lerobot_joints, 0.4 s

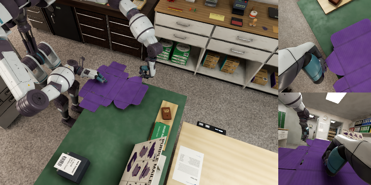R joints 65 31 -116 120 -32 -100 134, 498 12 853, 63 23 -74, 77 -32 55, 0, tips 29 54 100, 25 64 155, 9 54 93. L joints 93 27 -112 60 110 -66 30, 734 145 871, -70 -15 -69, -71 7 70, 0, tips 30 -54 100, 26 -59 153, 8 -55 93. Torso joints 552. Base. Camera 1019 -703 1879, -19 56 -81, 93 36 3
{"right_j1.pos": 64.9, "right_j2.pos": 30.6, "right_j3.pos": -116.1, "right_j4.pos": 120.0, "right_j5.pos": -32.0, "right_j6.pos": -100.0, "right_j7.pos": 133.6, "right_grip.pos": 0, "right_thumb_x.pos": 29.4, "right_thumb_y.pos": 54.5, "right_thumb_z.pos": 99.8, "right_index_x.pos": 25.1, "right_index_y.pos": 64.0, "right_index_z.pos": 154.9, "right_middle_x.pos": 8.9, "right_middle_y.pos": 54.5, "right_middle_z.pos": 93.4, "left_j1.pos": 92.9, "left_j2.pos": 26.7, "left_j3.pos": -112.2, "left_j4.pos": 60.2, "left_j5.pos": 110.0, "left_j6.pos": -66.4, "left_j7.pos": 30.3, "left_grip.pos": 0, "left_thumb_x.pos": 29.7, "left_thumb_y.pos": -53.5, "left_thumb_z.pos": 100.1, "left_index_x.pos": 25.9, "left_index_y.pos": -59.5, "left_index_z.pos": 153.5, "left_middle_x.pos": 8.4, "left_middle_y.pos": -54.6, "left_middle_z.pos": 93.5, "t1.pos": 551.6, "forward.pos": 0.0, "left.pos": 0.0, "turn_left.pos": 0.0}

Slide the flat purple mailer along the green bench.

{"right_j1.pos": 64.6, "right_j2.pos": 30.5, "right_j3.pos": -116.1, "right_j4.pos": 119.0, "right_j5.pos": -31.9, "right_j6.pos": -99.2, "right_j7.pos": 134.4, "right_grip.pos": 0, "right_thumb_x.pos": 30.3, "right_thumb_y.pos": 54.8, "right_thumb_z.pos": 99.3, "right_index_x.pos": 26.0, "right_index_y.pos": 56.5, "right_index_z.pos": 152.5, "right_middle_x.pos": 8.1, "right_middle_y.pos": 54.7, "right_middle_z.pos": 94.2, "left_j1.pos": 98.1, "left_j2.pos": 31.0, "left_j3.pos": -111.5, "left_j4.pos": 67.9, "left_j5.pos": 116.1, "left_j6.pos": -75.8, "left_j7.pos": 36.6, "left_grip.pos": 0, "left_thumb_x.pos": 29.8, "left_thumb_y.pos": -54.5, "left_thumb_z.pos": 99.5, "left_index_x.pos": 25.5, "left_index_y.pos": -60.0, "left_index_z.pos": 154.0, "left_middle_x.pos": 8.4, "left_middle_y.pos": -54.6, "left_middle_z.pos": 93.4, "t1.pos": 551.0, "forward.pos": 0.2, "left.pos": -0.1, "turn_left.pos": 0.0}
